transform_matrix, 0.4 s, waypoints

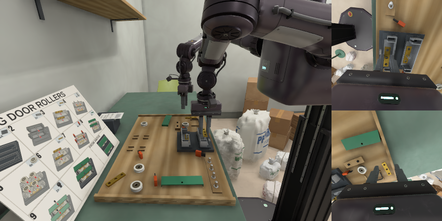R 425 -269 903, 0 0 -100, -26 -97 0, 45. L 354 0 890, 0 0 -100, 100 0 0, 15. Base. Camera 459 624 1221, 7 -93 -36, -100 -7 -4
right matrix: 0.966 -0.258 -0.003 0.425 -0.258 -0.966 0.001 -0.269 -0.003 -0.001 -1.000 0.903; gripper: 0.045
left matrix: 0.003 1.000 -0.003 0.354 1.000 -0.003 0.003 0.000 0.003 -0.003 -1.000 0.890; gripper: 0.015
base: 0.000 0.000 0.000

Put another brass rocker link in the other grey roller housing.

left matrix: -0.004 1.000 0.002 0.354 1.000 0.004 0.000 -0.001 0.000 0.002 -1.000 0.886; gripper: 0.000
